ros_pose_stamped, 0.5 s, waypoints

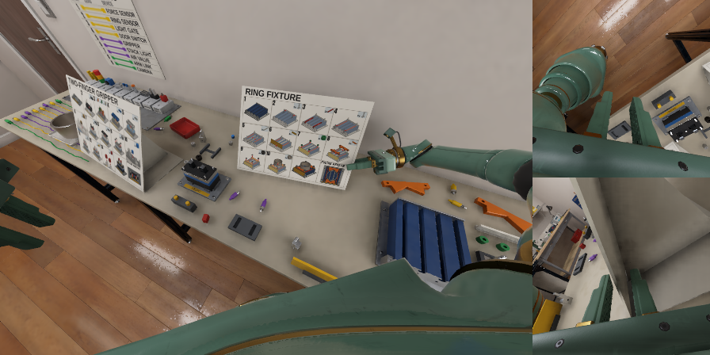R 451 -403 84, 28 91 -32, 76 -41 -50, 24. L 304 290 296, -1 0 -100, 100 -3 -1, 24. Base. Camera 126 -19 552, 59 -15 -80, -25 -97 0
right_pose: {position: {x: 0.4511, y: -0.4033, z: 0.0837}, orientation: {x: -0.761, y: -0.285, z: -0.357, w: 0.461}}
right_gripper: {position: 0.0242}
left_pose: {position: {x: 0.3038, y: 0.2896, z: 0.2960}, orientation: {x: -0.718, y: -0.696, z: 0.004, w: 0.003}}
left_gripper: {position: 0.0238}
base: {forward: 0.0000, left: 0.0000, turn_left: 0.000}

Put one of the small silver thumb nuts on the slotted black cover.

right_pose: {position: {x: 0.4529, y: -0.3979, z: 0.0814}, orientation: {x: -0.761, y: -0.286, z: -0.355, w: 0.461}}
right_gripper: {position: 0.0002}
left_pose: {position: {x: 0.3038, y: 0.2898, z: 0.2959}, orientation: {x: -0.718, y: -0.696, z: 0.004, w: 0.003}}
